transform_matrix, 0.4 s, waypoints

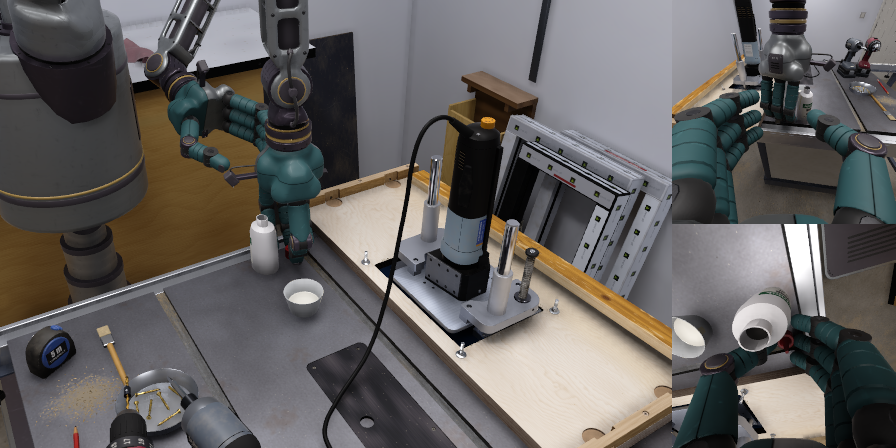R 321 -540 29, 0 0 -100, 25 97 0, 26, tips 0 -26 230, 37 23 233, 0 28 235, -37 23 233. L 305 -355 156, 12 -97 -22, -99 -12 0, 80, tips 0 55 232, 37 -53 235, 0 -53 235, -37 -53 235. Camera -160 -1502 809, 43 71 -56, 86 -51 1
right matrix: -0.968 0.250 0.004 0.321 0.250 0.968 0.000 -0.540 -0.003 0.001 -1.000 0.029; gripper: 0.026; thumb: 0.000 -0.026 0.230; index: 0.037 0.023 0.233; middle: 0.000 0.028 0.235; ring: -0.037 0.023 0.233
left matrix: 0.027 -0.992 0.122 0.305 -0.215 -0.125 -0.969 -0.355 0.976 0.000 -0.217 0.156; gripper: 0.080; thumb: 0.000 0.055 0.232; index: 0.037 -0.053 0.235; middle: 0.000 -0.053 0.235; ring: -0.037 -0.053 0.235

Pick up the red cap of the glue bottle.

right matrix: -0.970 0.242 0.005 0.321 0.242 0.970 -0.002 -0.540 -0.006 -0.001 -1.000 0.068; gripper: 0.011; thumb: 0.000 -0.025 0.231; middle: 0.000 0.023 0.234
left matrix: 0.027 -0.992 0.121 0.305 -0.215 -0.123 -0.969 -0.355 0.976 0.000 -0.217 0.155
